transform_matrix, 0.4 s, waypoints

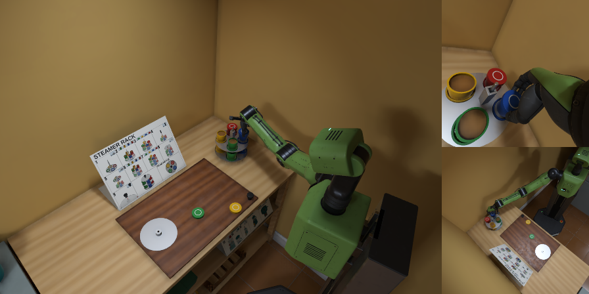R 591 -579 162, -1 -1 -100, 40 -92 0, 50, tips 15 15 124, 25 80 125, 6 80 126, -10 43 56. Base. Camera 79 620 1259, 34 -64 -69, -86 -51 4
matrix: 0.915 0.403 -0.014 0.591 0.403 -0.915 -0.008 -0.579 -0.016 0.002 -1.000 0.162; gripper: 0.050; thumb: 0.015 0.015 0.124; index: 0.025 0.080 0.125; middle: 0.006 0.080 0.126; ring: -0.010 0.043 0.056
base: 0.000 0.000 0.000

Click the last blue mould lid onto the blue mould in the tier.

matrix: 0.906 0.423 -0.019 0.591 0.423 -0.906 -0.021 -0.580 -0.026 0.011 -1.000 0.144; gripper: 0.036; thumb: 0.017 0.039 0.119; index: 0.023 0.067 0.124; middle: 0.006 0.067 0.123; ring: -0.010 0.044 0.056
